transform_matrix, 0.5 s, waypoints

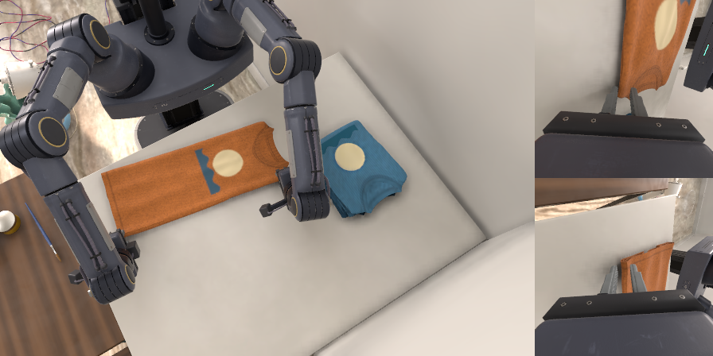R 488 -321 852, -61 6 -79, -79 7 62, 22. L 527 114 853, -61 6 -79, -79 7 62, 22. Base. Camera 853 -122 1880, -32 18 -93, 46 89 2
right matrix: -0.093 -0.785 -0.612 0.488 -0.996 0.070 0.063 -0.321 -0.007 0.615 -0.788 0.852; gripper: 0.022
left matrix: -0.087 -0.785 -0.613 0.527 -0.996 0.066 0.057 0.114 -0.004 0.616 -0.788 0.853; gripper: 0.022
base: 0.000 0.000 0.000

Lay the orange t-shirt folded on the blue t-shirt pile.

right matrix: -0.087 -0.911 -0.404 0.499 -0.996 0.078 0.038 -0.321 -0.003 0.406 -0.914 0.895
left matrix: -0.087 -0.910 -0.406 0.537 -0.996 0.077 0.040 0.113 -0.005 0.408 -0.913 0.896
